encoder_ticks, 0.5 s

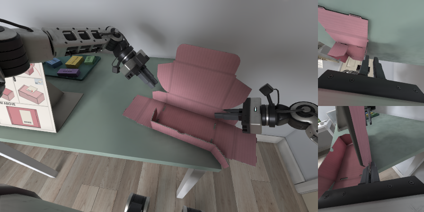R joints 31 53 -46 98 -66 49 -69, 448 -127 35, 19 87 -45, 98 -21 0, 2. L joints 85 36 -104 62 -35 70 -94, 523 126 67, -17 -72 -68, 97 -23 0, 14. Torso joints 324. Base. Head 12 50. Camera 115 16 433, 63 13 -77, 21 -98 0
2397,2647,1524,3164,1300,2602,1261,2,3015,2452,864,2751,1646,2839,975,14,324,0,0,2048,2185,2617

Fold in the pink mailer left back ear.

2395,2646,1523,3164,1296,2598,1258,0,2954,2388,878,2660,1650,2832,935,14,324,0,0,2048,2185,2616
